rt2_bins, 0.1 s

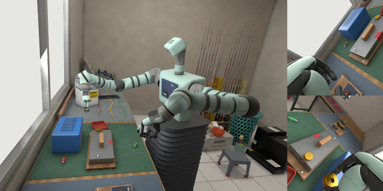R 629 -91 151, 0 0 -100, 18 98 0, 14, tips 13 21 104, 13 56 105, 5 37 53. L 490 399 217, 0 0 -100, -90 43 0, 5, tips 14 -26 90, 15 -52 92, 5 -37 62. Base. Camera 819 903 569, -48 -83 -29, -88 46 12

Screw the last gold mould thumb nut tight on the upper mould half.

0 128 127 128 128 128 130 253 128 128 128 128 128 128 128 128 128 128 127 128 128 128 128 238 128 128 128 128 128 128 128 128 128 129 130 130
